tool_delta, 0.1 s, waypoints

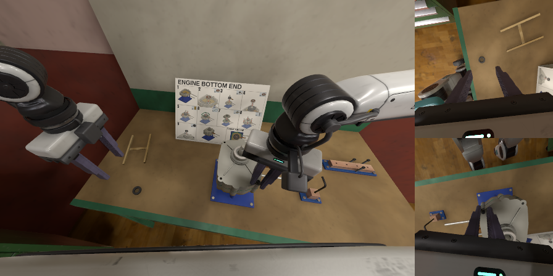R 142 373 148, 0 100 -1, -89 1 45, 16. L -276 354 193, 0 100 0, 15 0 99, 62. Base. Camera 550, 0 77 63, 100 0 0

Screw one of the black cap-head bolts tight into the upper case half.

R500499500500500474500 L500500500500500499500 B500500500
